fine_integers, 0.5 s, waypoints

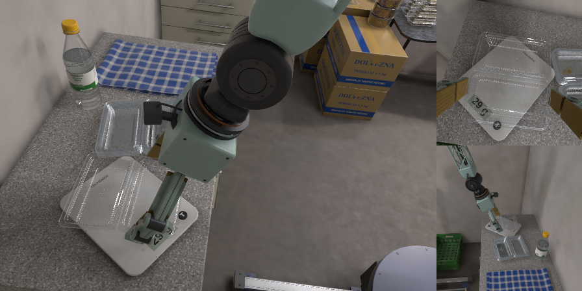R 925 49 59, 45 0 -89, 3 -100 1, 164. Camera 808 385 575, 0 -68 -73, -99 -9 9
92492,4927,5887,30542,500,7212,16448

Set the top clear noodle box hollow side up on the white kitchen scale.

92482,4908,5308,30616,467,7342,16184
